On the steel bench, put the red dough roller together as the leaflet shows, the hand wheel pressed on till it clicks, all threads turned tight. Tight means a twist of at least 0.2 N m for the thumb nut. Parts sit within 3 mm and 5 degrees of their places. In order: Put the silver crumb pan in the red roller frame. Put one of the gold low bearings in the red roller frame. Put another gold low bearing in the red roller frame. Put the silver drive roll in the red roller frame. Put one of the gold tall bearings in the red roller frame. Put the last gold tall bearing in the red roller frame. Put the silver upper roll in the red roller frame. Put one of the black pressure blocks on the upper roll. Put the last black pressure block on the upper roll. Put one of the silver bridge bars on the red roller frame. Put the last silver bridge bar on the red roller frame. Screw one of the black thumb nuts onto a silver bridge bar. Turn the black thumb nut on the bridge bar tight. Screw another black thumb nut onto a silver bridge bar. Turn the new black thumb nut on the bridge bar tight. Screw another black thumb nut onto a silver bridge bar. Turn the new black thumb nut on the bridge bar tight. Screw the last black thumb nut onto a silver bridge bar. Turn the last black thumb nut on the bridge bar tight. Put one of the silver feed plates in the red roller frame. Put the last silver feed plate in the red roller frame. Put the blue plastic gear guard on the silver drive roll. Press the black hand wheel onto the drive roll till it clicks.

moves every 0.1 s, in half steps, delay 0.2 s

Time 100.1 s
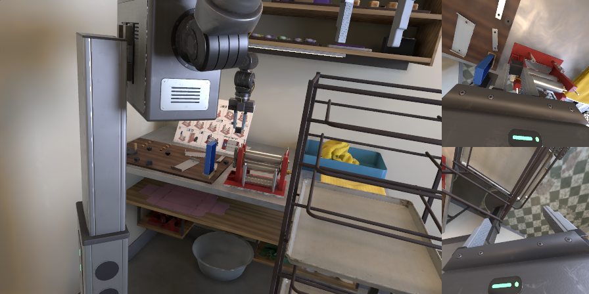C518 R570495409500600500545500411110e525428363 L538592600500600500599500484026e485499618

L597488440500506498500e588492437
L598494438500506498500
L598500438
L598504438500504500500
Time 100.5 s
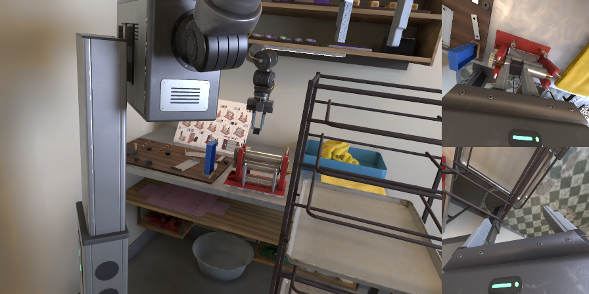C518 R570495409500600500545500411110e525428364 L559590587500600500598500480026e504496606

L591512443500506500500
L585518447
L574522455500504498500
L559528462500504498500
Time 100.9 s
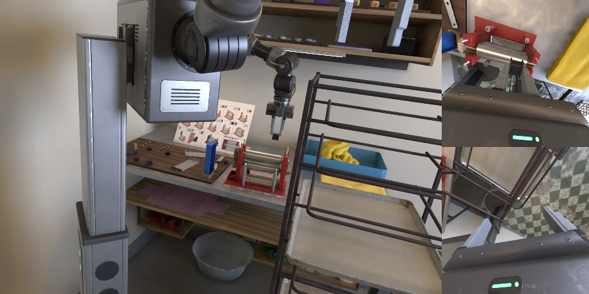C518 R570495409500600500545500411110e524428364 L575592577499600500597501477026e520500589

L536534478
L515538490
L504532500
L500522502
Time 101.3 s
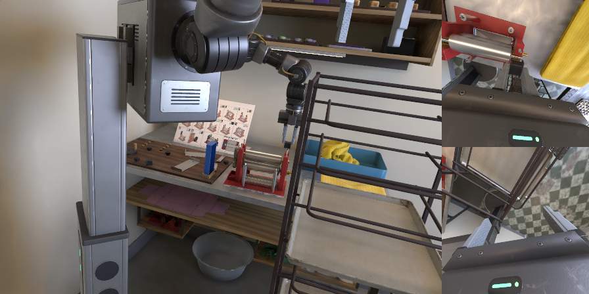C518 R570495409500600500545500411110e524428364 L584598571500600500597500475026e527506577

hold
hold
hold
hold
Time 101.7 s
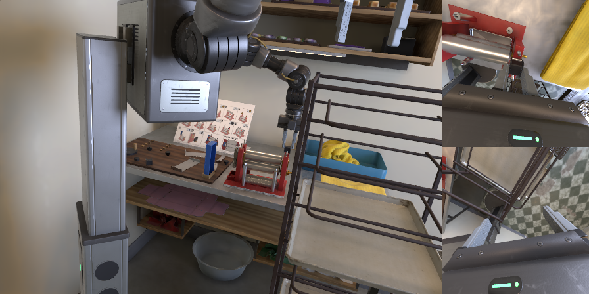C518 R570495409500600500545500411110e524428364 L584601572500600500597500475026e527508577

hold
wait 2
L500508500
L500516498502502500500
L500522496
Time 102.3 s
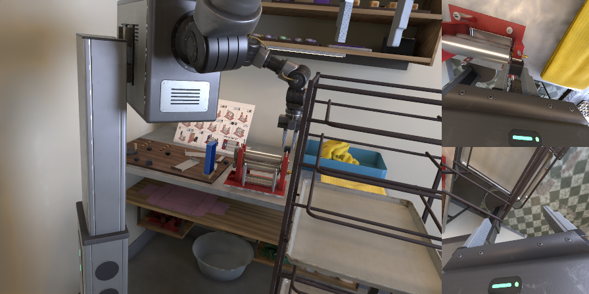C518 R570495409500600500545500411110e524428364 L584602572500600500597500475026e527508577

L502520498
L500522500
L500524500
L500526500
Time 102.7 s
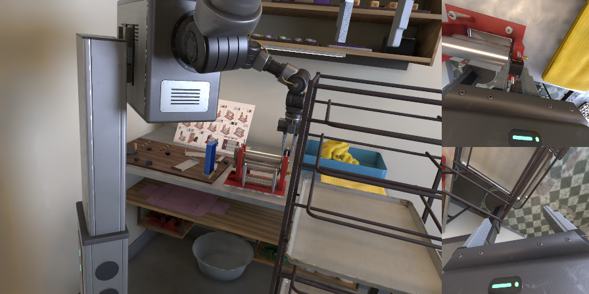C518 R570495409500600500545500411110e524428364 L584606571500600500597500475026e528511575

L500522500
hold
hold
hold
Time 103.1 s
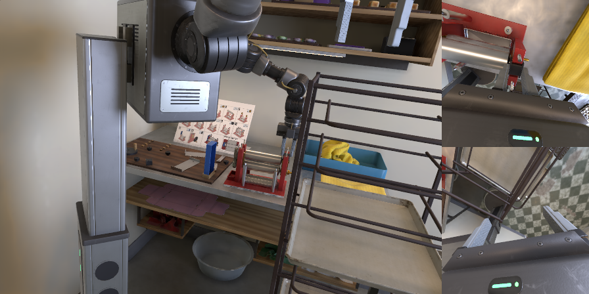C518 R570495409500600500545500411110e524428364 L584610571500600500597500475026e528514574

L498500500500500500510
hold
hold
hold
L500496500
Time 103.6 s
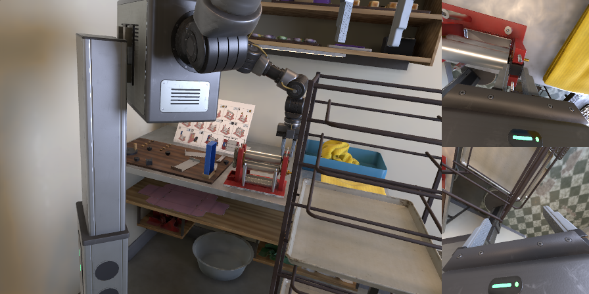C518 R570495409500600500545500411110e524428364 L584610571500600500597500475036e528514574

L500474500
L498452502
L491440513500498500500
L481446528498496500505
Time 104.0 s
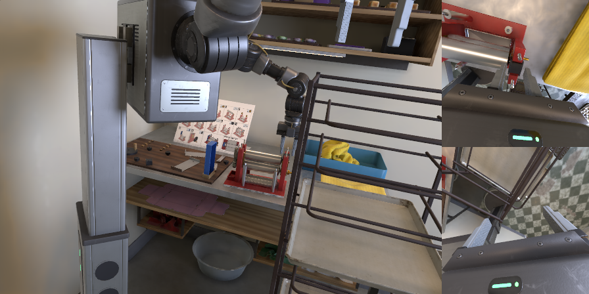C518 R570495409500600500545500411110e524428364 L584605571500600501597500475036e528511575

L461464556498492500500
L442484580500490502500
L427500592500490502500
L423508592500490500500
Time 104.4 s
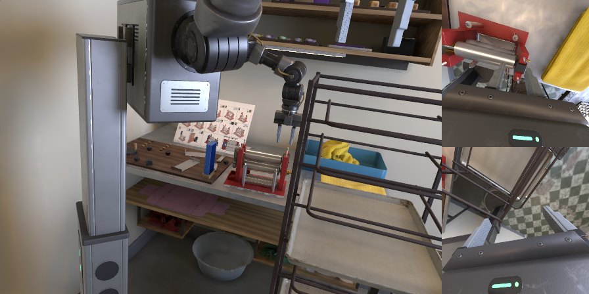C518 R570495409500600500545500411110e525428363 L577598581500600501598500479041e521505588

L418512590498490500500e428496585
L416516585498490500500e425500578
L413520579500488500500e418504570
L409524575500488500500e416508567
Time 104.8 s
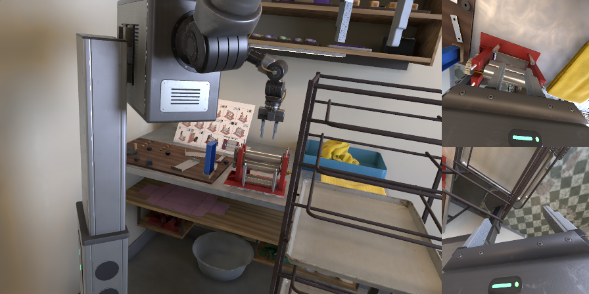C518 R570495409500600500545500411110e525428363 L559600600500600500599500487041e506504604

L407526571500490500500e418506560
L402526568500490500500
L399528558500490500500
L395530553500490500500
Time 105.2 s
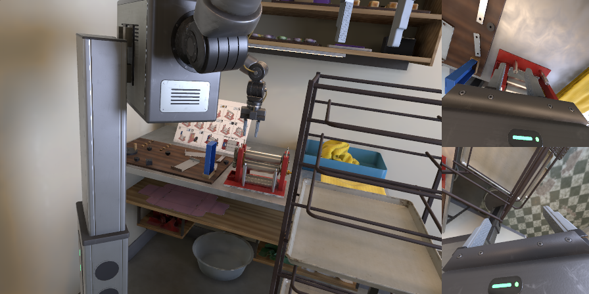C518 R570495409500600500545500411110e524428364 L543605613500600500600500493041e489506617

L392532543500490500500
L391532537500488500500
L390532527500488502500
L388534521500490502500
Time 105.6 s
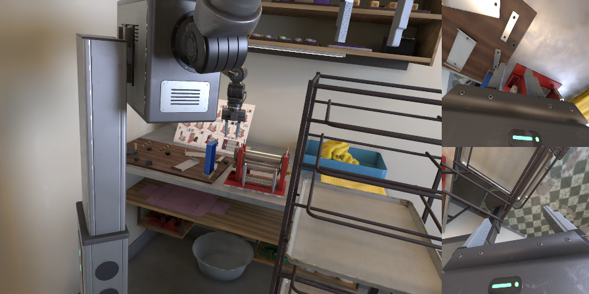C518 R570495409500600500545500411110e524428364 L521611622500600500600500501041e470508625

L387534511500490500500
L384534505498490500500e399510512
L385532495498488500500e404504507
L386532489500488500500e410502503
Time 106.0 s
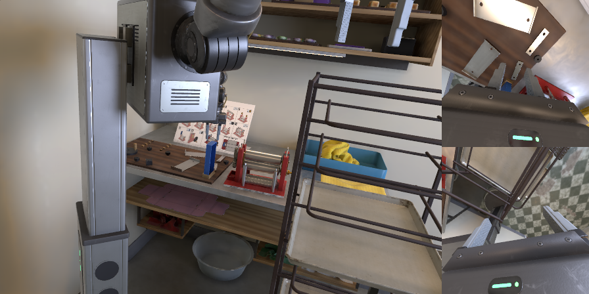C518 R570495409500600500545500411110e525428363 L496619625500600500600500509041e450511628

L388534481500490500500
L387532475500490500500
L386532469500490500500
L390532463500488500500
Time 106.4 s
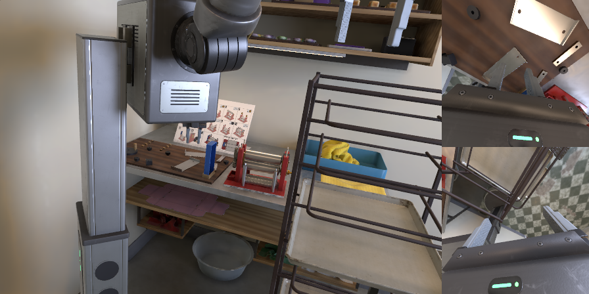C518 R570495409500600500545500411110e524429364 L476624621500600500599500516041e432512628

L391532458500488500500
L393530454500490500500
L397528452500490500500
L405524451500490498500
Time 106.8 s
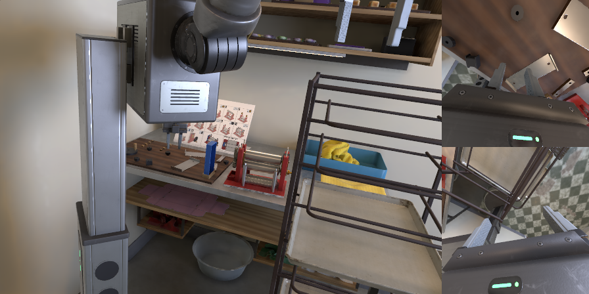C518 R570495409500600500545500411110e524429364 L454631613499600500597500523041e416513624

L417520454498492498500
L434516462498494500500
L455512472500494500500
L472506483
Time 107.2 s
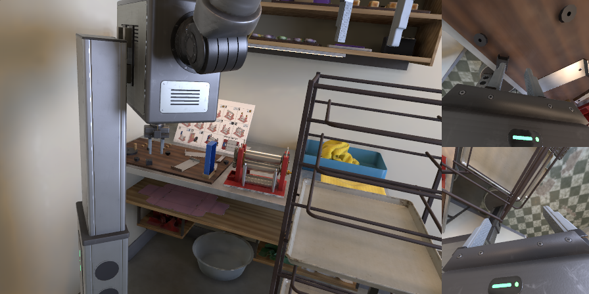C518 R570495409500600500545500411110e524429364 L437635603500600500596500529041e407512621

L487502491
L496500496
hold
hold
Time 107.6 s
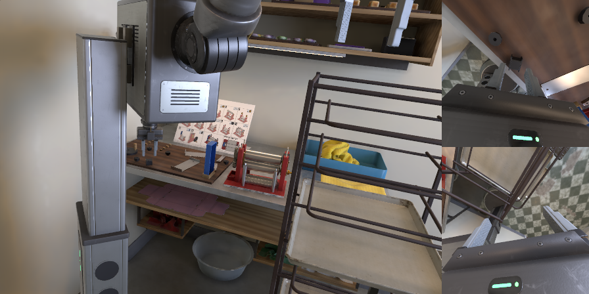C518 R570495409500600500545500411110e524429364 L434636601500600500595500530041e406512621

hold
Re505494493 L500514500e521506506
L500530498e531516509
L500534498e529522507
L500528500e516522502
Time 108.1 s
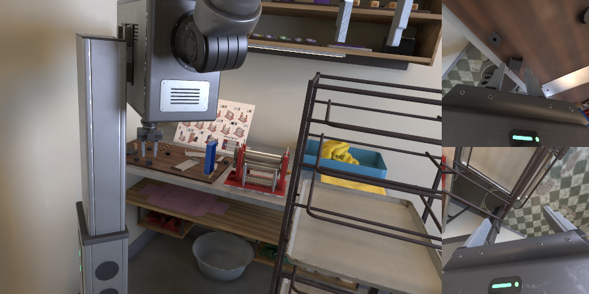C518 R570495409500600500545500411110e525428363 L434640601500600500595500530041e409514622

L500514500500498500500
L500506500
hold
L500500500500500500460
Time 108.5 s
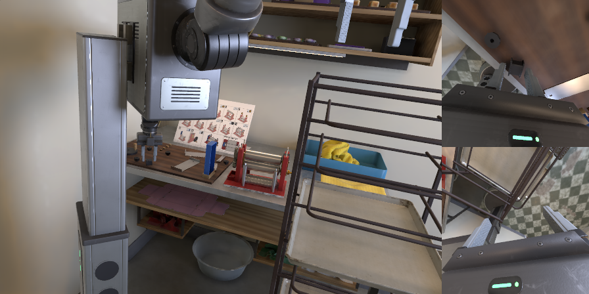C518 R570495409500600500545500411110e525428363 L434642601500600500595500531041e411517622

hold
L500500500
hold
hold
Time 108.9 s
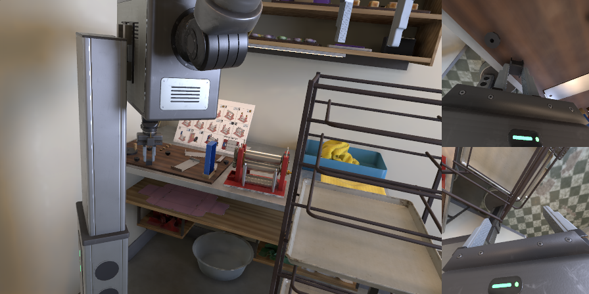C518 R570495409500600500545500411110e525428363 L434642601500600500595500531026e411517622

hold
L509480505500502500500
L521460514500504500500
L547446532500508500500
L573444545500512500500
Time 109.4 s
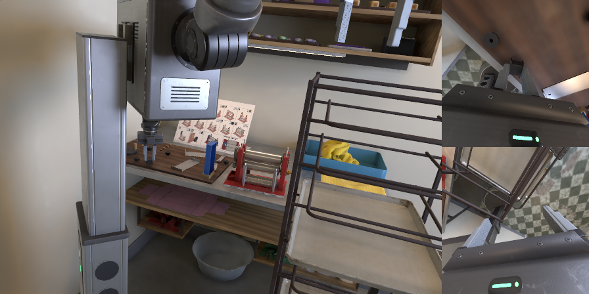C518 R570495409500600500545500411110e525428363 L437638603500600500596500529026e409514622

L592446553500514502500
L598446553500516502500
L603448548500516500500
L604448540500514500500
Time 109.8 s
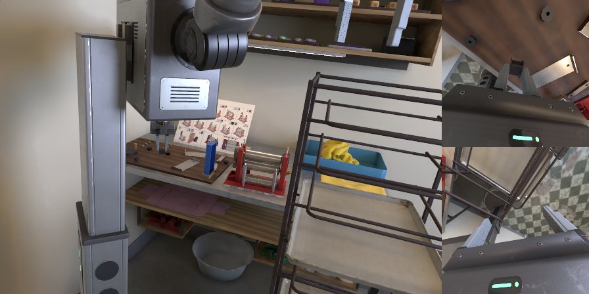C518 R570495409500600500545500411110e525428363 L454626613500600500598500519026e412511623

L605448530500514500500
L607446522500514500500
L608446514500514500500
L611446505500516502500
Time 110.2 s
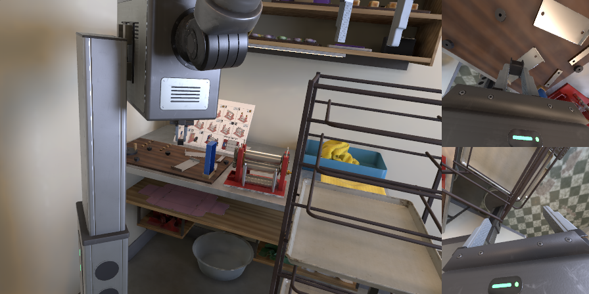C518 R570495409500600500545500411110e525428363 L473617619500600499599500511026e423512626

L610450491500516502500
L610450479500514500500e599486506
L609450467502514500500
L604452458502516500500
